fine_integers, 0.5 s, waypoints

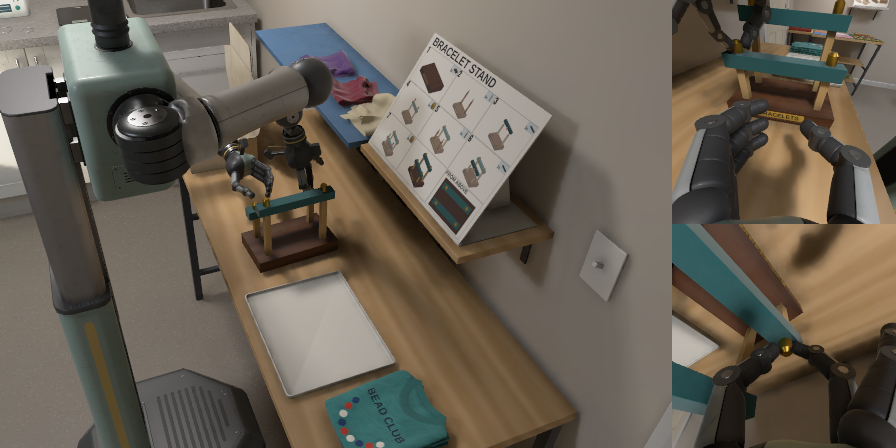R 494 118 150, 22 -9 -97, 49 87 3, 13, tips 0 -14 145, 23 102 130, 0 17 146, -23 102 130. L 386 232 90, 20 -94 -26, -98 -21 0, 36, tips 0 28 144, 23 -26 147, 0 -26 146, -23 -26 146. Base. Camera -21 -1181 1113, 33 72 -61, 92 -39 3
49374,11777,15013,7410,28044,-418,1266,0,-1356,14508,2303,10150,12977,0,1680,14569,-2303,10202,12959,38596,23221,9002,15729,-12717,12066,3599,0,2790,14436,2303,-2601,14655,0,-2578,14637,-2303,-2594,14647,0,0,0

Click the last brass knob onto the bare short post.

49355,11796,14676,7407,28044,-409,2079,0,-1946,14355,2303,10080,13030,0,2081,14465,-2303,10117,12949,38598,23222,8997,15732,-12722,12064,3601,0,2869,14413,2303,-2613,14649,0,-2557,14629,-2303,-2563,14638,-3,4,0
